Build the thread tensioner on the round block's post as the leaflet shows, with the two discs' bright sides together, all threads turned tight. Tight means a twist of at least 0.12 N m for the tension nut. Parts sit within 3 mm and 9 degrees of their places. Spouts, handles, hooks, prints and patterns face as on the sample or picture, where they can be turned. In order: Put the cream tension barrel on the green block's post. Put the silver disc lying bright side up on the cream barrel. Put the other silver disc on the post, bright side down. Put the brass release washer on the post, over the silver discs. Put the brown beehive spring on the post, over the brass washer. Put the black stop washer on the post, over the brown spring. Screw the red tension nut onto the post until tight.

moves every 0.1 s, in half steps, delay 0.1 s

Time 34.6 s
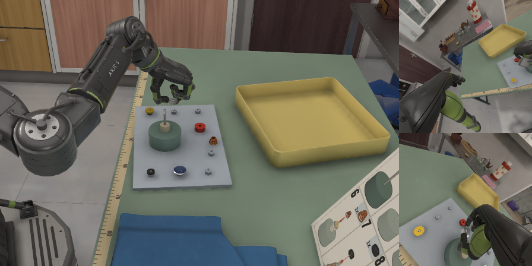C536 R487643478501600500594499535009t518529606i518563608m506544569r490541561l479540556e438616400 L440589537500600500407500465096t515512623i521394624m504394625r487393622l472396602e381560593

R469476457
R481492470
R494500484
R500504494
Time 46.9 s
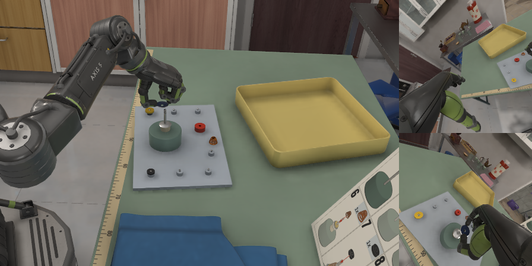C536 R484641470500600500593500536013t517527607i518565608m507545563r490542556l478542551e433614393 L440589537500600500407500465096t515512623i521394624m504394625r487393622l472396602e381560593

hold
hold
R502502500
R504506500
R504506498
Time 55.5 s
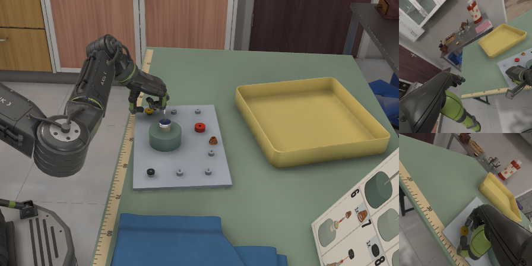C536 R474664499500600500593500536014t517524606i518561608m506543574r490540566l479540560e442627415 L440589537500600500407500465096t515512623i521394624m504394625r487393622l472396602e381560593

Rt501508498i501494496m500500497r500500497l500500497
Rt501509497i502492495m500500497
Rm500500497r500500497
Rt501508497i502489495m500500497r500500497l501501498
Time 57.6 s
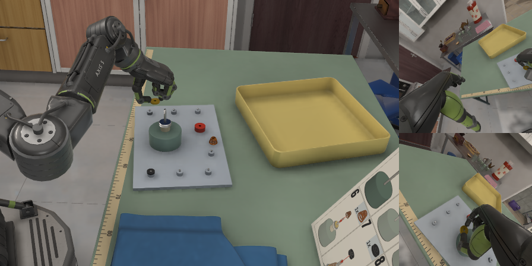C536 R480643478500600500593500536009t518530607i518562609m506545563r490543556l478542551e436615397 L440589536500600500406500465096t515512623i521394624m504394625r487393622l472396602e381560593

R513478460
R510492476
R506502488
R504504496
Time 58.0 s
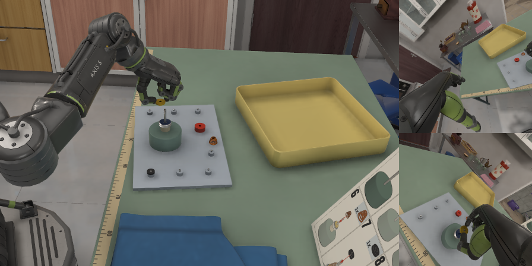C536 R483640470500600500593500536009t518530607i518562609m506545563r490543556l478542551e433614393 L440589537500600500407500465096t515512623i521394624m504394625r487393622l472396602e381560593

R502504500
hold
R498500502
hold
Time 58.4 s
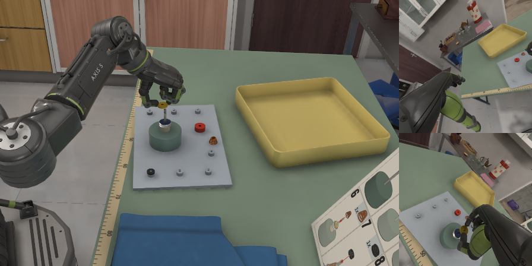C536 R484641470500600500593500536009t518530607i518562609m506545563r490543556l478542551e433614393 L440589537500600500407500464096t515512623i521394624m504394625r487393622l472396602e381560593

hold
R498498500
hold
Rt498507496
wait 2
R502500500
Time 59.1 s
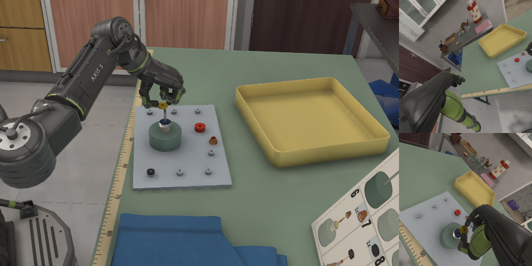C536 R484641470500600500593500536009t517530607i518562609m506545563r490543556l478542551e433614392 L440589537500600500407500465096t515512623i521394624m504394625r487393622l472396602e381560593

R506504498
R504506496
R502504498
R502502500
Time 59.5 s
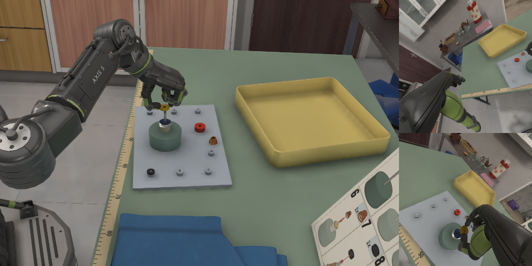C536 R485642469500600500593500536009t517530607i518562609m506545563r490543556l478542551e433614392 L440589537500600500407500465096t515512623i521394624m504394625r487393622l472396602e381560593

R500502500
R500504500
R498504500
hold
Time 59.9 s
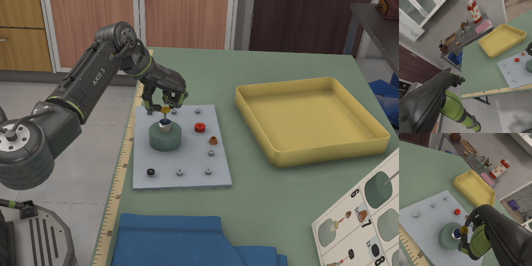C536 R486644469500600500593500536009t517529607i518562609m506545563r490543556l478542551e433615392 L440589537500600500407500465096t515512623i521394624m504394625r487393622l472396602e381560593

hold
hold
R498502502
R498508502
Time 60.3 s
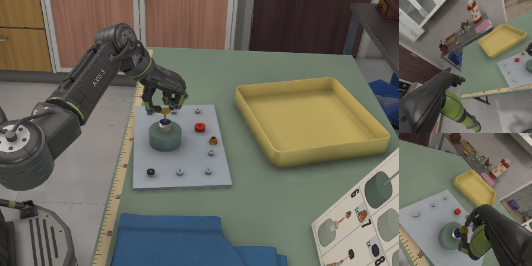C536 R486644469500600500593500536009t517529607i518562609m506545563r490543556l478542551e432615392 L440589537500600500407500465096t515512623i521394624m504394625r487393622l472396602e382560593

R498508502
R496506500
R496506500
hold
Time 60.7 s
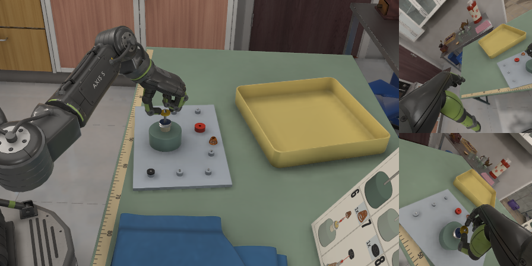C536 R486646469500600500593500536009t517529607i518562609m506545563r490543556l478542551e432615392 L440589537500600500407500465096t515512623i521394624m504394625r487393622l472396602e382560593

hold
R498498502
hold
hold
hold
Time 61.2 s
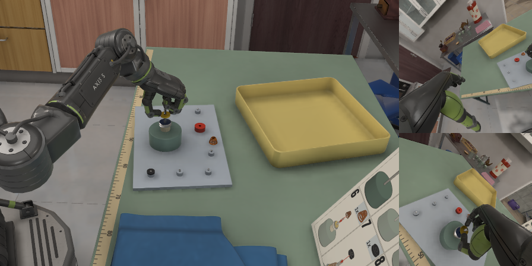C536 R486647469500600500593500536009t517529607i518562609m506545563r490543556l478542551e432616392 L440589537500600500407500465096t515512623i521394624m504394625r487393622l472396602e381560593

R498504500
R498510500
R498516500
R498518500
R498514500
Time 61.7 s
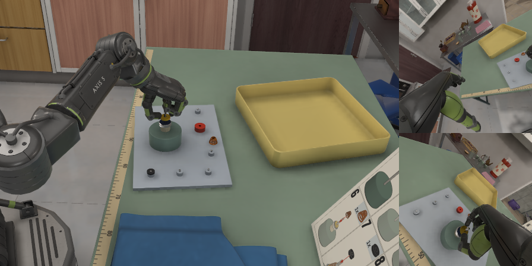C536 R486650469500600500593500536009t517529607i518562609m506545563r490543556l478542551e431617391 L440589537500600500407500465096t515512623i521394624m504394625r487393622l472396602e381560593

R498508502
hold
hold
hold
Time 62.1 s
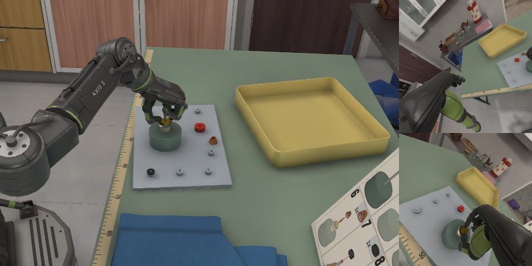C536 R486651469500600500593500536009t517530607i518562609m506545563r490543556l478542551e431617391 L440589537500600500407500465096t515512623i521394624m504394625r487393622l472396602e382560593

Rt500504498i501494498
Rt500500501i500499500
Rt500498500i500502500
Rt500495501i500505499
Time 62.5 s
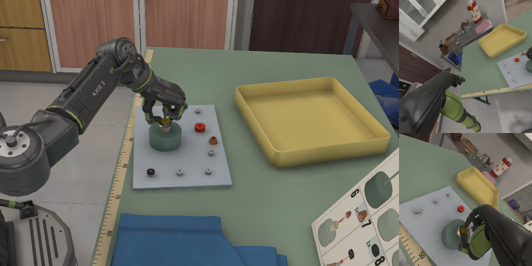C536 R486651469500600500593500536009t517529607i518562609m506545563r490543556l478542551e431617391 L440589537500600500407500465096t515512623i521394624m504394625r487393622l472396602e382560593

R496500500t499490500i498512499m500499503r500499502l500499501
Rt499492500i498510499m500499506r500496503l500498505
Rt500496499i499505500r500499505l500499504
Rm500500506r500499504l501498504
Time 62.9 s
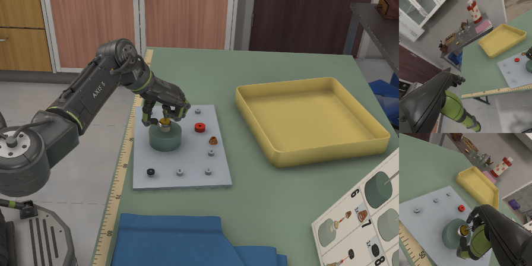C536 R486652469500600500593500536023t516520607i516573608m506544568r490540559l478540554e431617391 L440589537500600500407500465096t515512623i521394624m504394625r487393622l472396602e381560593

R498490502t500501499m500500506r500501505l501499505
R498476502r500499505
R502458502t500501500i500500499
R510440502r500500502e514476510
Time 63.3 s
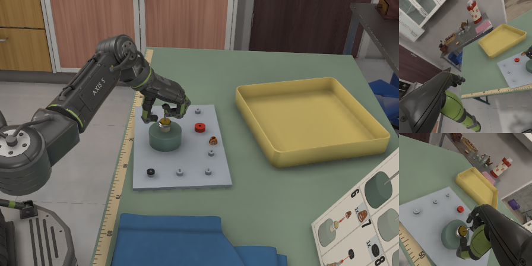C536 R486647469500600500593500536022t516521606i517572608m506544574r490540565l479539559e432616392 L440589537500600500407500465096t515512623i521394624m504394625r487393622l472396602e381560593

R534448501r500500501
R570478505
R592516506
R588548504498502498500
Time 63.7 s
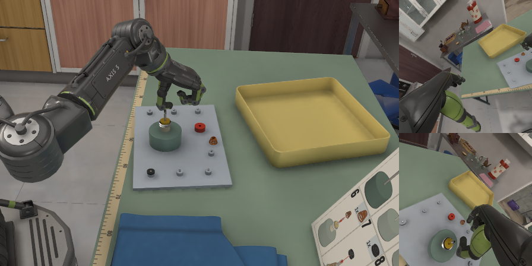C536 R499643470499600501593501536022t516522607i517572607m506544574r490540566l479539559e437615398 L440589537500600500407500464096t515512623i521394624m504394625r487393622l472396602e381560593

R574568503
R558574503
R540564501
R520546502
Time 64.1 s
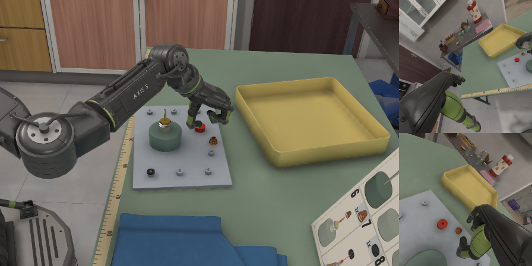C536 R513657470499600500593501536022t516522607i517573607m506544574r490540566l479539559e440620405 L440589537500600500407500465096t515512623i521394624m504394625r487393622l472396602e381560593

R506526502
hold
R498500500
hold
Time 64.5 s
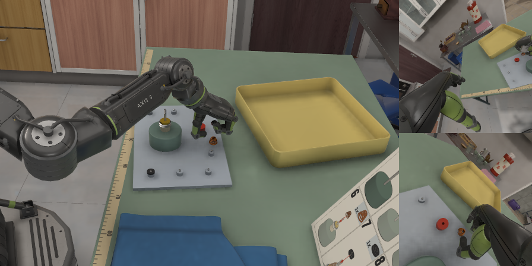C536 R514661470500600500594500535022t516522607i517573607m506544574r490540566l479539559e440622406 L440589537500600500407500465096t515512623i521394624m504394625r487393622l472396602e381560593

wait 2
R498508500
R496518502
R496524502500498500500
R498522500
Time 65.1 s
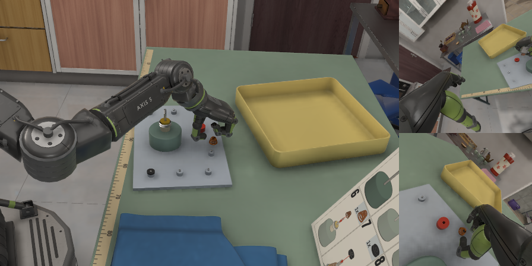C536 R514664471500600500593500536022t516522607i517573607m506544574r490540566l479539559e439623406 L440589537500600500407500464096t515512623i521394624m504394625r487393622l472396602e381560593

R498512500
hold
hold
hold
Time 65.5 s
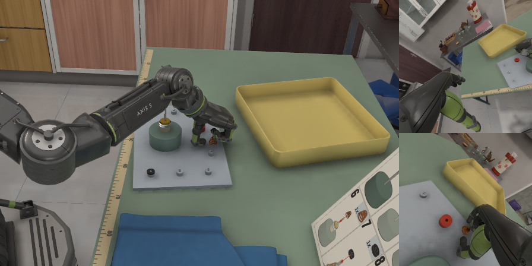C536 R514666470500600500593500536022t516522607i517573607m506544574r490540566l479539559e439624406 L440589537500600500407500465096t515512623i521394624m504394625r487393622l472396602e381560593

hold
Rt501505500i500495500
R498496502
hold
Ri500495501
Rt500501500
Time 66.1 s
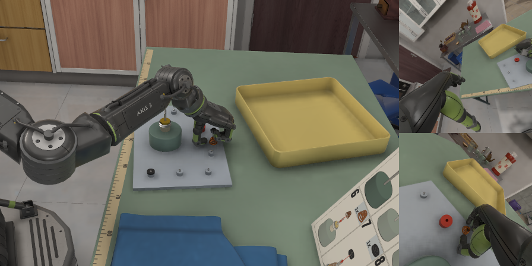C536 R514666471500600500593500536015t517526607i517568607m506544574r490540566l479539559e439624406 L440589537500600500407500465096t515512623i521394624m504394625r487393622l472396602e381560593

Rt500497500i501495500
Ri501494500
Ri501494500
Ri500495500
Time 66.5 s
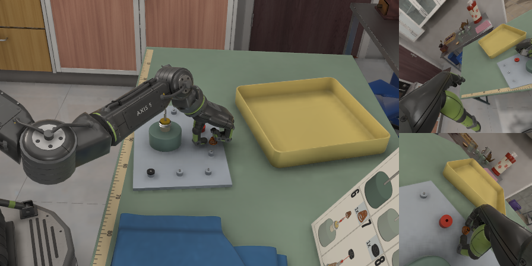C536 R514666471500600500593500536013t517524607i518562608m506544574r490540566l479539559e439624406 L440589537500600500407500465096t515512623i521394624m504394625r487393622l472396602e381560593

Ri500494500
Ri501494500
Ri501494500
Rt499501500i500499499
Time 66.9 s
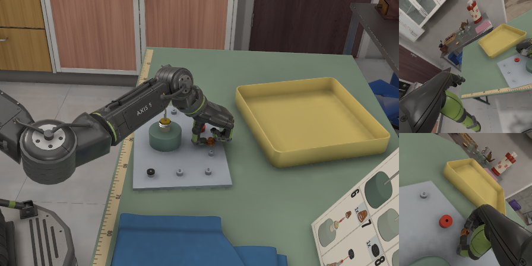C536 R514666471500600500593500536011t517524607i519555609m506544574r490540566l479539559e439624406 L440589537500600500407500465096t515512623i521394624m504394625r487393622l472396602e381560593

Rt500505499i500498498m500500499r500500499
Rt500507498i501496496m500500497r500500497l500500498
Ri501494497l501500497
Ri501492496m500500497r500500497
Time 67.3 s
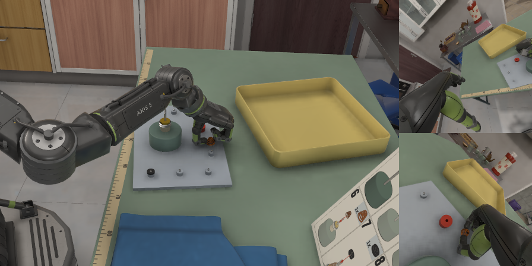C536 R514666471500600500593500536009t517526607i519557609m506544572r490540564l479539558e439624406 L440589537500600500407500465096t515512623i521394624m504394625r487393622l472396602e381560593

Ri501492496m500500497r500500497l501501497
R498498500m500500497
Rm500500497r500500497l500500498
Ri502492495m500500497r500500497l500500498
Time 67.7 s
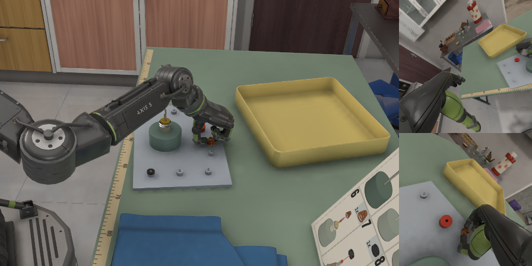C536 R514666471500600500593500536008t517527607i518557609m506544569r491540561l479540555e439624406 L440589537500600500407500465096t515512623i521394624m504394625r487393622l472396602e381560593

R498494502
R498488502m500500497r499501498l500501498
R498478502
R496466500
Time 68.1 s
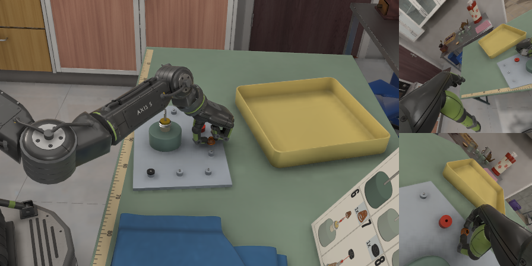C536 R514665471500600500593500536008t518527608i519557609m506544565r490540558l479540553e439623406 L440589537500600500407500465096t515512623i521394624m504394625r487393622l472396602e381560593

R486452500m500501498r500501499l500501499e502476490
R470440501
R454432503
R444424503r500501499l500501499
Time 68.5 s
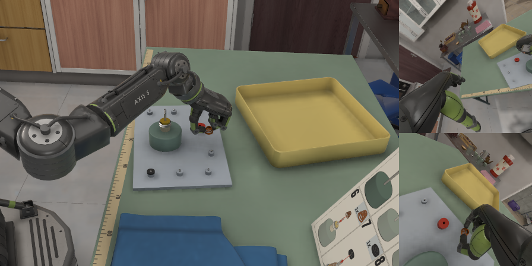C536 R510655471500600500593500536009t517527608i519557609m506545563r490541557l478541552e439618402 L440589537500600500407500465096t515512623i521394624m504394625r487393622l472396602e381560593

R436424503t500504497
R428432503r500501499
R422450503
R424470503500500502500
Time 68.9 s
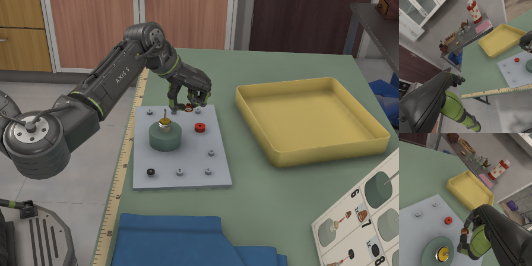C536 R496640471501600500593499536009t518527608i519557609m506545563r490542556l478542551e437614397 L440589537500600500407500465096t515512623i521394624m504394625r487393622l472396602e381560593

R438490501
R456502501
R476508500
R494508500
